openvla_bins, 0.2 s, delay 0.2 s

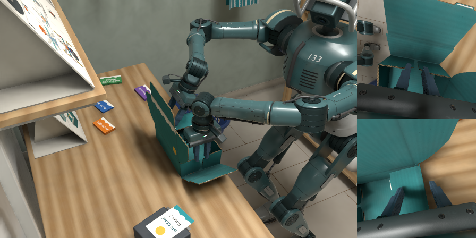R -24 -7 1403, -42 81 42, -42 -58 70, 57. L 76 122 1272, 1 79 61, -92 25 -31, 25. Base. Camera 1840, -2 -77 -64

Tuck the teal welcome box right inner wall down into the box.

123 138 143 126 125 132 40 128 128 128 128 128 128 65 128 128 128
